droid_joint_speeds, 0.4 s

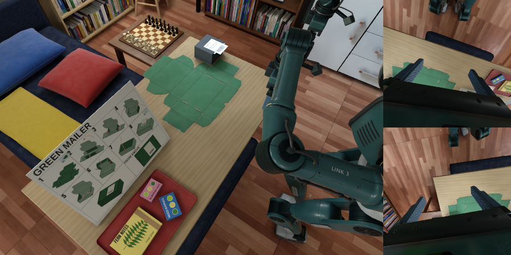R joints -25 131 41 113 -53 83 -136, 382 -258 1111, 0 0 -100, 0 100 0, 110. L joints 103 19 -79 95 -76 104 -101, 415 32 1094, 0 0 -100, 0 100 0, 110. Torso joints 380. Base. Camera 395 612 1704, 26 -46 -85, -87 -49 0

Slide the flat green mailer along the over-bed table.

[0.00, -0.01, 0.00, 0.00, 0.00, 0.00, 0.00, 0.00, 0.00, 0.00, 0.00, 0.00, 0.00, 0.00, 0.01, 0.00, 0.000, 0.041, 0.073, -0.246]
